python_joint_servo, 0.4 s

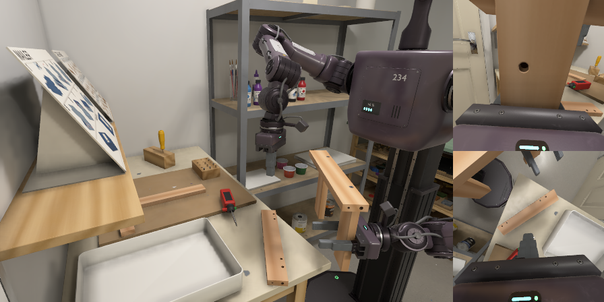R joints 119 26 -118 104 -64 21 46, 474 -76 246, 3 8 -100, 85 52 6, 0. L joints 37 57 -110 111 62 -2 -136, 444 107 142, 86 -51 -2, -51 -86 0, 59. Torso joints 786. Base. Camera 890 482 574, -41 -84 -36, -90 44 -1
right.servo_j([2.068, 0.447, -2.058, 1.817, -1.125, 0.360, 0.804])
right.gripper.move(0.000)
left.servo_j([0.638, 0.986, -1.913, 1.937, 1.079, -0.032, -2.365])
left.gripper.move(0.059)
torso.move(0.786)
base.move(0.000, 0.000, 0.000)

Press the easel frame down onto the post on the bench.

right.servo_j([2.175, 0.339, -2.085, 1.733, -1.186, 0.511, 0.572])
right.gripper.move(0.001)
left.servo_j([0.723, 0.751, -1.831, 1.733, 0.955, -0.169, -2.268])
left.gripper.move(0.049)
